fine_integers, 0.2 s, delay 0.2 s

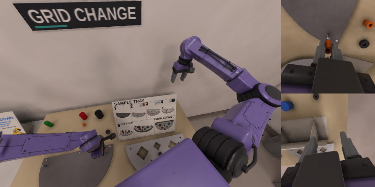R 426 -475 330, 0 0 -100, -24 -97 0, 58. L 326 101 93, 0 0 -100, 98 -20 0, 18. Base. Camera 119 -37 733, 58 -31 -75, -47 -88 0
42564,-47473,33000,31178,-3800,10,5800,32550,10058,9313,24318,19852,-27,1766,0,0,0

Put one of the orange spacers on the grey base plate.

42564,-47446,33012,31176,-3799,10,5800,32696,10094,8394,24272,19905,-30,0,3,0,3
